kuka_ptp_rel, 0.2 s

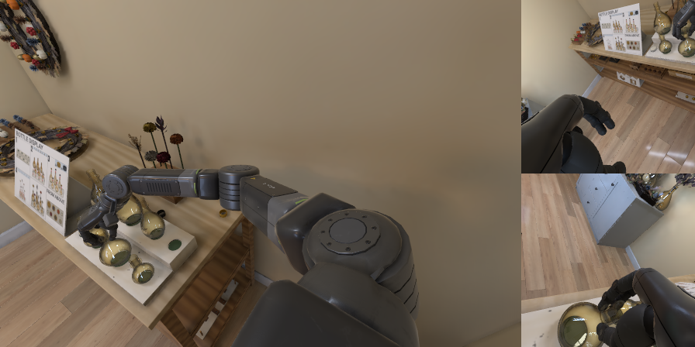R joints 63 28 -65 61 80 -51 -27, 621 -135 931, 4 3 -100, 65 76 5, 13, tips 13 33 123, 24 61 125, 6 62 124, -10 43 55, -22 42 51. L joints 112 80 -86 108 97 -76 8, 422 362 1223, 0 -1 -100, -92 38 0, 44, tips 15 -17 124, 24 -77 125, 6 -76 125, -10 -40 66, -21 -39 59. Torso joints 386. Base. Head -57 40. Camera 39 -70 1488, 42 -65 -64, -84 -54 0

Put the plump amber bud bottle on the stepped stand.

R: PTP_REL {A1 -0.45, A2 -0.16, A3 0.03, A4 -0.32, A5 -0.05, A6 0.42, A7 -0.37}
R: GRIP(0.0)
L: GRIP(44.2)
